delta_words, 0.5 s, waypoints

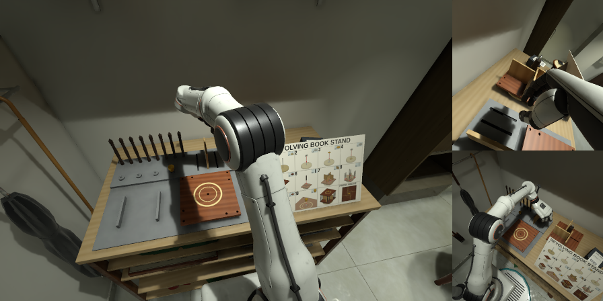R -5 569 697, 0 99 14, 98 -2 18, 22, tips 21 45 177, 34 88 178, 9 89 178, -14 57 94, -30 55 84. Base. Camera 1568, 0 67 74, 100 0 0

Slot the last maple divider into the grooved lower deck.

R left 93 down 23 away 2 tipaway 2 ccw 1 tipleft 1 close 1t500500500r500500499l500500500 B500500500
